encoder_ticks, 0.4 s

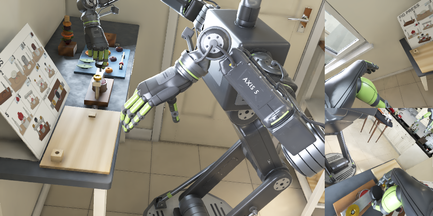R joints 114 57 -123 91 -40 71 96, 435 -257 140, -2 -2 -100, -22 97 -1, 23, tips 12 20 124, 17 70 125, 7 45 63, -10 43 56, -22 42 51. L joints 99 79 -60 117 87 -94 36, 407 358 325, 0 0 -100, -100 0 0, 96, tips 15 12 123, 21 -106 124, 4 -106 125, -13 -107 122, -28 -104 102. Torso joints 435. Base. Camera 613 987 806, -28 -78 -56, -96 26 13
3342,2695,645,3088,1593,2853,3142,23,12,20,124,17,70,125,7,45,63,-10,43,56,-22,42,51,3173,2952,1364,3374,3033,980,2456,96,15,12,123,21,-106,124,4,-106,125,-13,-107,122,-28,-104,102,435,0,0,2048

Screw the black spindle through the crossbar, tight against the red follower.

3343,2697,645,3091,1591,2850,3144,28,12,16,124,17,75,125,7,45,62,-10,43,56,-21,42,50,3173,2952,1364,3375,3033,980,2456,96,15,12,123,21,-106,124,4,-106,125,-13,-107,122,-28,-104,102,435,0,0,2048
